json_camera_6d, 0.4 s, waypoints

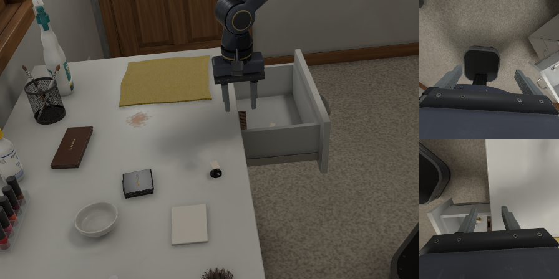R 72 -83 1161, 9 79 60, -99 11 1, 50. L 440 -110 786, 9 80 60, -74 -35 58, 110. Camera 1473, -9 -80 -60
{"right": {"position": [0.072, -0.083, 1.161], "rotation": [0.058, 0.600, -0.798, -0.994, 0.106, 0.007], "gripper": 0.050}, "left": {"position": [0.440, -0.110, 0.786], "rotation": [-0.672, 0.492, -0.554, -0.735, -0.352, 0.580], "gripper": 0.110}}

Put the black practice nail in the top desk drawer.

{"right": {"position": [0.008, 0.021, 1.049], "rotation": [0.289, 0.556, -0.780, -0.954, 0.239, -0.183], "gripper": 0.050}, "left": {"position": [0.441, -0.110, 0.787], "rotation": [-0.672, 0.491, -0.554, -0.735, -0.352, 0.579], "gripper": 0.110}}
